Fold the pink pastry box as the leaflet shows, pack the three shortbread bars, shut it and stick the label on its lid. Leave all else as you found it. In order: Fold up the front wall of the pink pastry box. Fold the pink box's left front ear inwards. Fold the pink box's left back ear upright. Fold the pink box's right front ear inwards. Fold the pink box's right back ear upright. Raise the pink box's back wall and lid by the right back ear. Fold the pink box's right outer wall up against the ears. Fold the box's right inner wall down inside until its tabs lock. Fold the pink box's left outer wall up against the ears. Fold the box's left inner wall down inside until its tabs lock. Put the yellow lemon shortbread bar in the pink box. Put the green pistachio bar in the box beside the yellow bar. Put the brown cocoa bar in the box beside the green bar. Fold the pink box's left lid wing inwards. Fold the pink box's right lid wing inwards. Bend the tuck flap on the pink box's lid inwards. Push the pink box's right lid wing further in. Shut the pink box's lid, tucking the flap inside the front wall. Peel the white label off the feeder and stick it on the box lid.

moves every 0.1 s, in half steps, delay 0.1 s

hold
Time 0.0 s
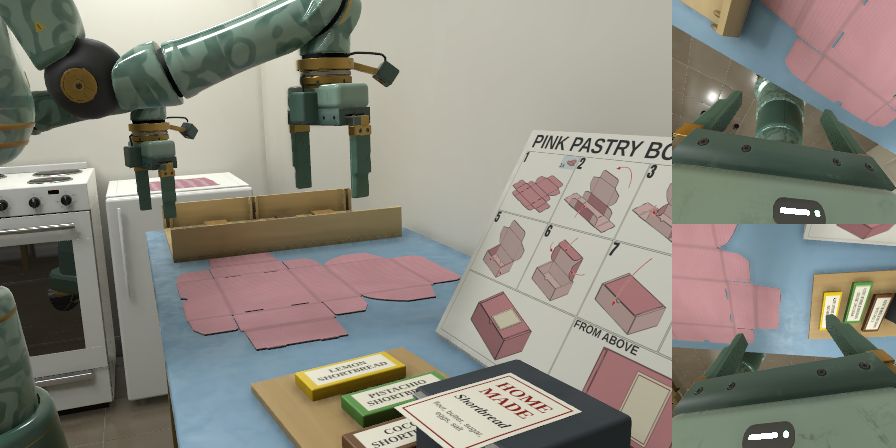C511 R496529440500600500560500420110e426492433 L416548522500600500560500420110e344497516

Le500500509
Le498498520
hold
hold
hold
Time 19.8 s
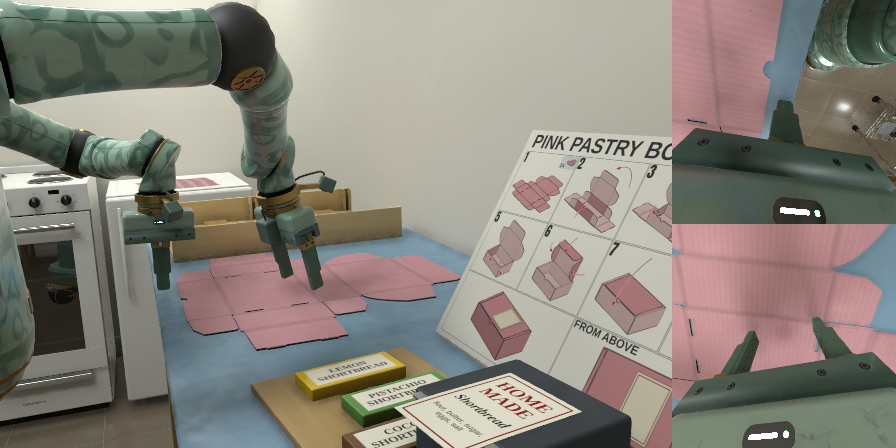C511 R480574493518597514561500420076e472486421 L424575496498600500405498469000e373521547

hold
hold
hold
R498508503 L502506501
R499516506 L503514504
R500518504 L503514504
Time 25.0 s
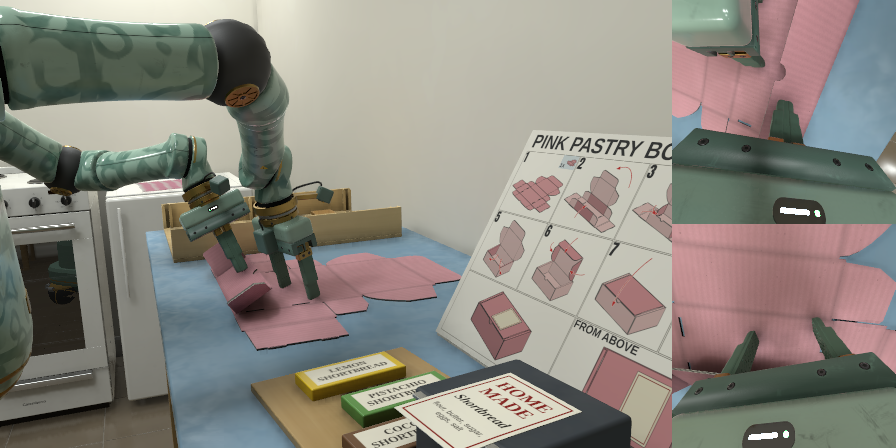C511 R480578493518597514561500420075e471490423 L456572507541590486414534462000e368530545

hold
hold
hold
hold
hold
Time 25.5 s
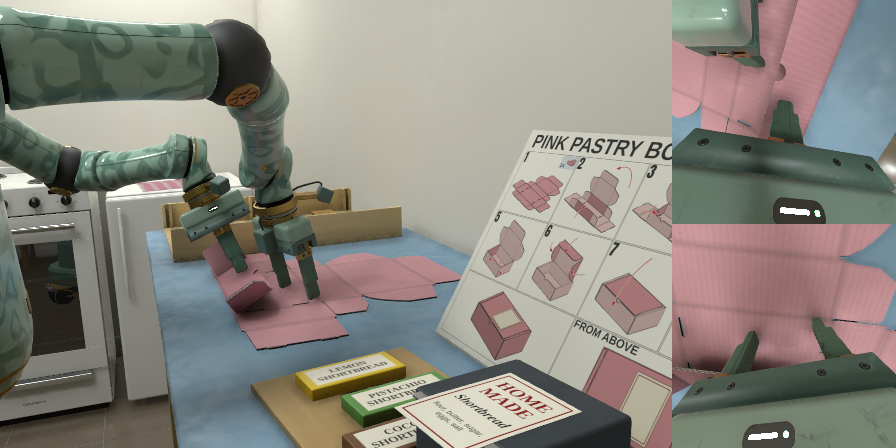C511 R480578493518597514561500420075e471490423 L456572507541590486414534462000e368530545

hold
hold
hold
hold
hold
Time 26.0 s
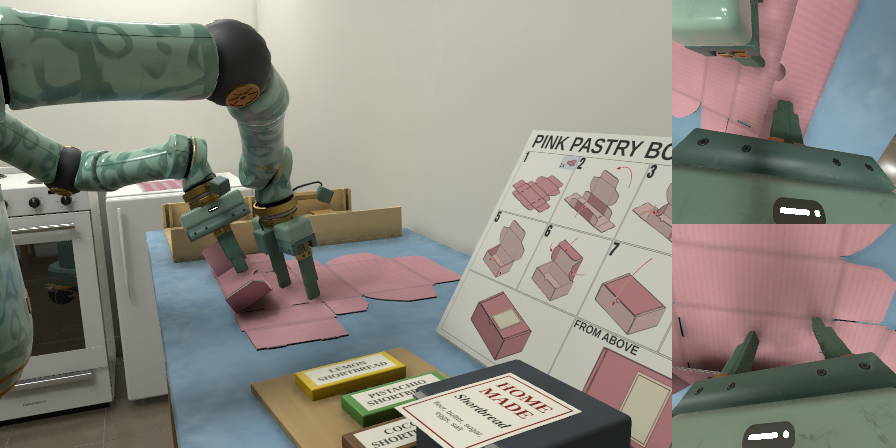C511 R480578493518597514561500420075e471490423 L456572507541590486414534462000e368530545

hold
L483480502497492505500
R498522499 L458452497496486507500
L430448491501484510500
L411464487506484515500
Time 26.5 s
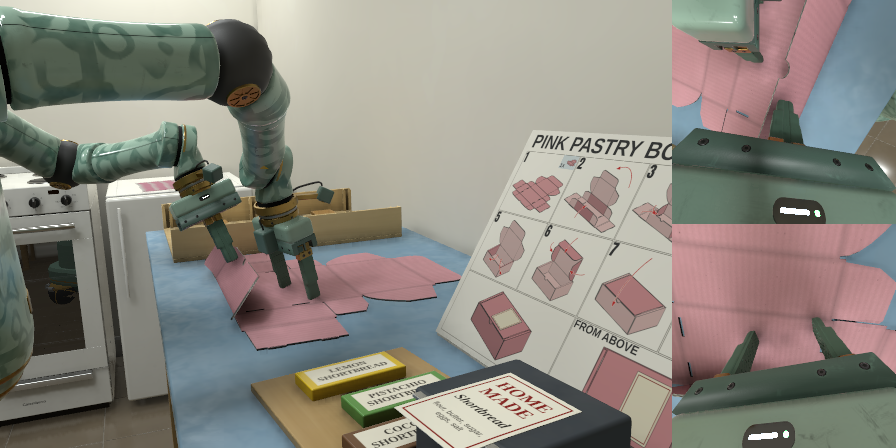C511 R480578493518597514561500420075e471490423 L445564505538592490416530455000e364525548

L415492501506484517500
L433518522505484519500
L451538546506482517500
L465544563509482512500
L475544566511482509500
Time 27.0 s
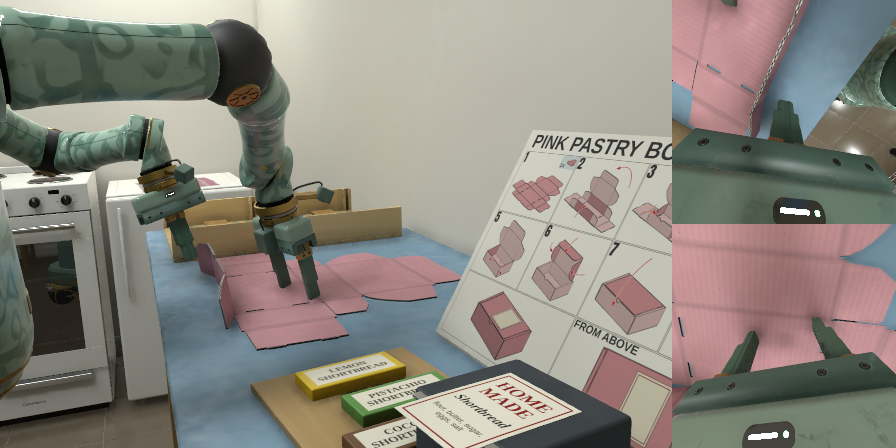C511 R480578493518597514561500420075e471490423 L431569513528596501420523444000e355521552

L484540562512482507500
L502532558510480503500
L523520554505480498500
L541510546496480495500
L551504535487480495500
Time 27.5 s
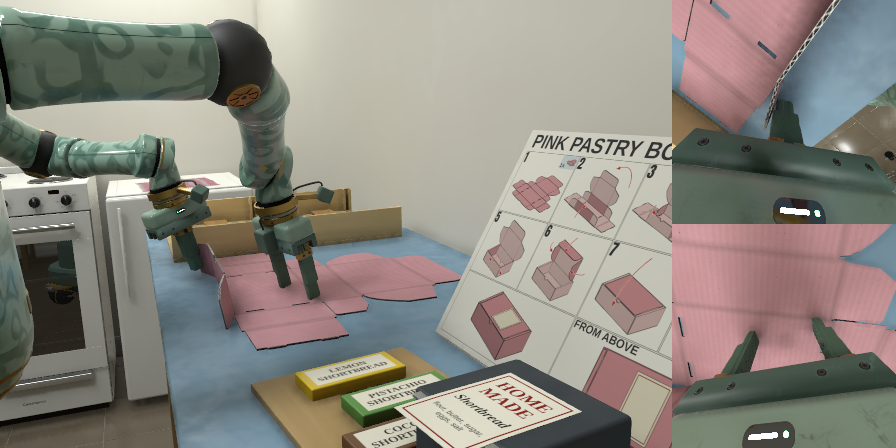C511 R480578493518597514561500420075e471490423 L434576527526596510431525432000e354522552

L548500520483484497500
L541500505481488501500
L536500497481490501500
L535502494483490502500
L533500491484490505500
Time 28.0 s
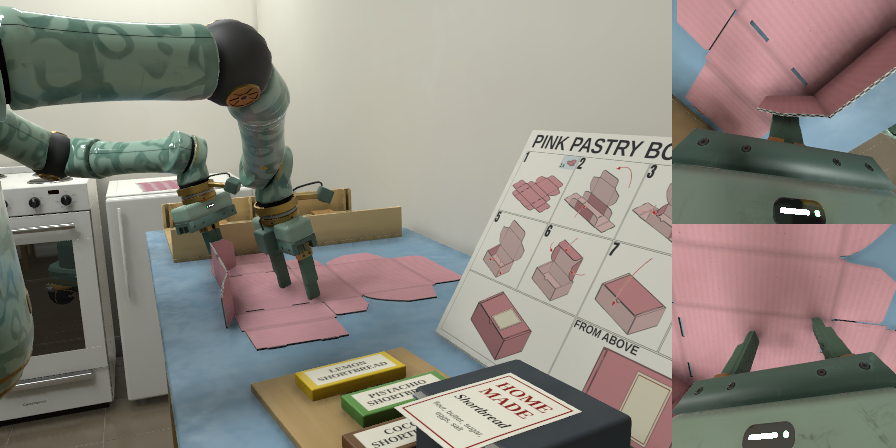C511 R480578493518597514561500420075e471490423 L444576529524597497440513421000e361523550

L530500483483492509500
L528502479483492511500
L527502476484492512500
L523502463488488514500
L519500449490484517500
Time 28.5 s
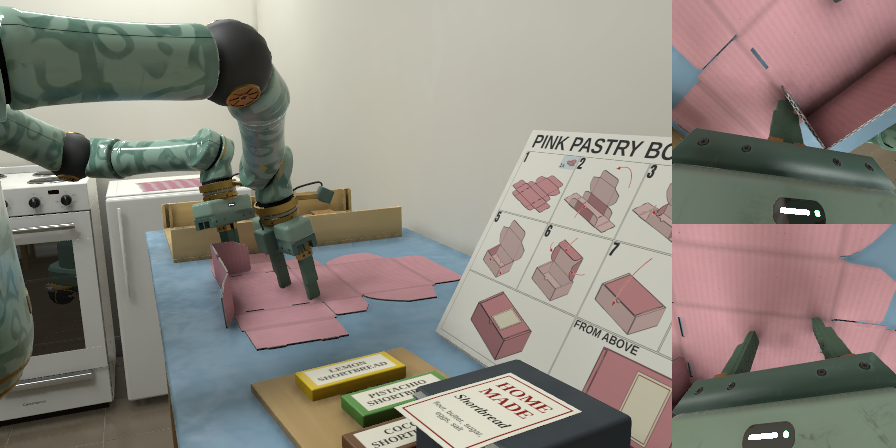C511 R480578493518597514561500420075e471490423 L451576522515598485446495416000e372523547

L505500446492482518500
L493500450493482517500
L484502459496482511500
L483502470496482507500
L486502483498488503500
